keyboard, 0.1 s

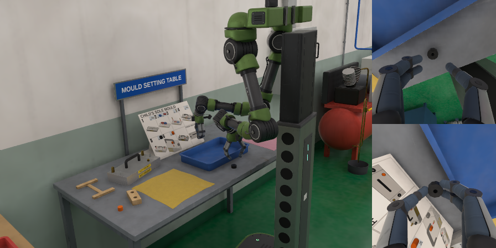R 48 740 2113, 0 100 0, 32 0 -95, 21, tips 0 -19 145, 12 19 146, -12 20 146. L 230 760 1807, 0 100 0, 97 0 24, 46, tips 0 32 146, 12 -31 147, -12 -30 147. Base. Camera 833, -2 30 95, 100 5 0

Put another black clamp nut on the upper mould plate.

R> x15 L> a1 f9
